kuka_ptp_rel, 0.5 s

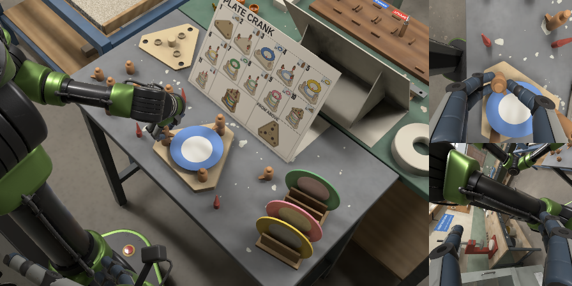R joints 57 9 128 20 115 -14, 122 -346 1420, -52 79 -32, 55 2 -84, 126, tips 0 -75 146, 12 74 147, -12 74 147. L joints -31 -16 103 -39 -74 -127, 363 153 936, -10 22 -97, 94 35 -2, 17, tips 0 17 145, 12 -18 146, -12 -18 146. Torso joints 835. Base. Camera 228 -602 2019, 19 51 -84, 94 -35 0

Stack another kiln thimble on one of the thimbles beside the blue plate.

L: PTP_REL {A1 0.11, A2 0.08, A3 -0.28, A4 -0.01, A5 0.22, A6 0.04}
L: GRIP(21.0)
L: SET_thumb({thumb_x 0.0, thumb_y 12.8, thumb_z 4.3})
L: SET_index({index_x 0.0, index_y -11.9, index_z 3.9})
L: SET_middle({middle_x 0.0, middle_y -11.4, middle_z 3.0})
